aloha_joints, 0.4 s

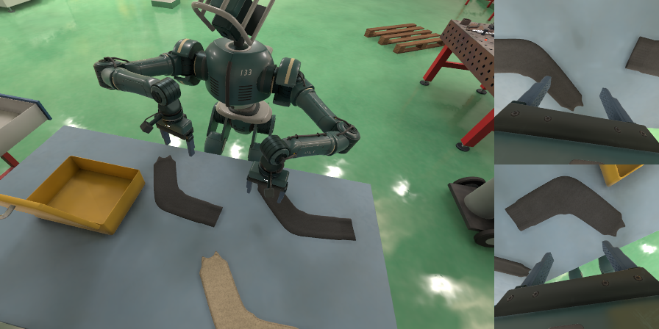R joints 101 27 -83 99 -79 100 -94, 434 -74 174, 1 1 -100, -22 -98 -1, 93. L joints 80 48 -68 97 85 -105 45, 483 245 109, 0 -1 -100, -4 -100 1, 93. Torso joints 293. Base. Camera 904 275 735, -64 -15 -76, -29 96 6
[1.401, 0.831, -1.182, 1.686, 1.492, -1.836, 0.786, 0.85, 1.765, 0.473, -1.450, 1.726, -1.371, 1.739, -1.644, 0.85, 0.293, 0.000, 0.000, 0.000]

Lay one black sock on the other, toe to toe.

[1.435, 0.656, -1.236, 1.546, 1.470, -1.801, 0.811, 0.66, 1.725, 0.666, -1.478, 1.919, -1.397, 1.683, -1.348, 0.67, 0.293, 0.000, 0.000, 0.000]
